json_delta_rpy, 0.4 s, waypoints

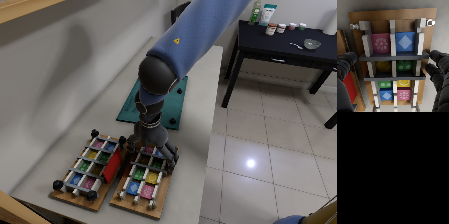R 342 -888 52, 1 -1 -100, -27 96 -1, 141, tips 0 -83 176, 15 82 178, -15 80 179. Base. Camera 598 -643 623, -58 -41 -70, -60 80 3

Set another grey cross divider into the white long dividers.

{"arm": {"position": {"x": -8.8, "y": -7.6, "z": 29.2}, "rotation": {"roll": -0.1, "pitch": 0.1, "yaw": 0.0}, "grip": 0.94, "thumb": {"thumb_x": 0.0, "thumb_y": -0.5, "thumb_z": 0.1}, "index": {"index_x": 0.0, "index_y": -0.2, "index_z": 0.0}, "middle": {"middle_x": 0.0, "middle_y": 2.0, "middle_z": -1.0}}, "base": {"forward": 0.0, "left": -0.1, "turn_left": 0.0}}
